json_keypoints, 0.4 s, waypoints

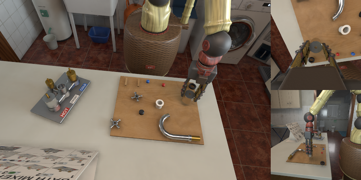R 504 163 89, 0 1 -100, -19 -98 -1, 46. Camera 952 -96 686, -60 1 -80, -5 100 5
{"arm": {"points": [504.7, 161.3, 209.0, 510.8, 194.9, 89.3, 498.0, 130.2, 88.7]}}

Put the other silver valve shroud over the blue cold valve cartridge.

{"arm": {"points": [488.5, 23.6, 242.4, 493.6, 53.4, 122.6, 482.2, -4.5, 122.3]}}
